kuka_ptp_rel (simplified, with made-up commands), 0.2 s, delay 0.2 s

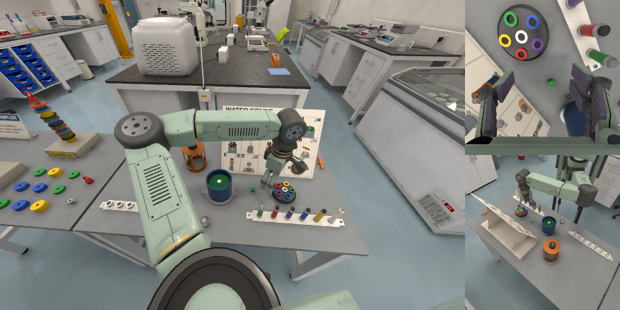R joints -24 103 84 123 76 88 41, 535 -249 100, 0 1 -100, -64 77 1, 84. Torso joints 610. Base. Camera 235 -20 582, 68 -17 -71, -24 -97 0

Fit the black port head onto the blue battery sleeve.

PTP_REL {A1 2.83, A2 -1.15, A3 1.83, A4 -1.29, A5 1.53, A6 -0.90, A7 2.26}
GRIP(105.5)
